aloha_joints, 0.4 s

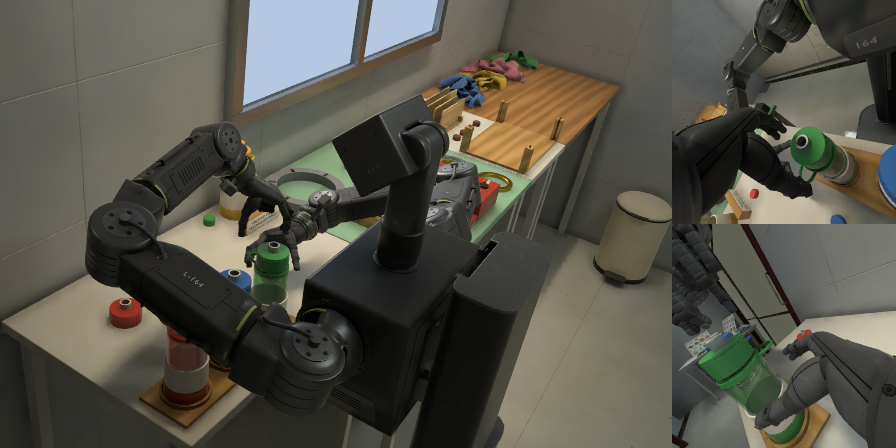R joints 60 81 -81 117 163 -43 -21, 372 -169 924, -48 82 -31, 86 51 1, 81, tips 13 -8 104, 20 87 105, 5 87 105, -8 33 53, -18 34 48. L joints 104 10 -85 91 131 -71 -49, 368 -117 1033, 0 0 -100, 62 79 0, 71, tips 15 3 105, 20 -81 106, 5 -80 106, -9 -35 51, -18 -33 46. Torso joints 635. Base. Camera -254 817 1736, 39 -77 -51, -85 -52 13
[1.809, 0.175, -1.488, 1.586, 2.280, -1.243, -0.854, 0.88, 0.015, 0.003, 0.105, 0.020, -0.081, 0.106, 0.005, -0.080, 0.106, -0.009, -0.035, 0.051, -0.018, -0.033, 0.046, 1.041, 1.418, -1.422, 2.039, 2.842, -0.753, -0.371, 1.00, 0.013, -0.008, 0.104, 0.020, 0.087, 0.105, 0.005, 0.087, 0.105, -0.008, 0.033, 0.053, -0.018, 0.034, 0.048, 0.635, 0.000, 0.000, 0.000]

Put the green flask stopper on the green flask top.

[1.758, 0.127, -1.626, 1.290, 2.341, -1.315, -1.180, 0.54, 0.012, -0.012, 0.105, 0.019, -0.067, 0.106, 0.005, -0.065, 0.106, -0.009, -0.034, 0.056, -0.017, -0.033, 0.050, 1.104, 1.358, -1.417, 1.919, 2.731, -0.769, -0.294, 1.00, 0.013, -0.008, 0.104, 0.020, 0.087, 0.105, 0.005, 0.087, 0.105, -0.008, 0.034, 0.056, -0.017, 0.033, 0.050, 0.635, 0.000, 0.000, 0.000]
